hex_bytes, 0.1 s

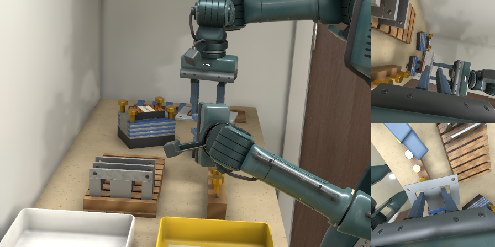R 63 389 1235, 0 100 0, -97 0 23, 40. L 42 386 1143, -25 14 96, 2 -99 14, 17. Base. Camera 553, 2 32 95, 100 -5 0

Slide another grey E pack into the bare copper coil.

7147D08BC7FE80278AC0489B7F383597883C8A7D89800800800
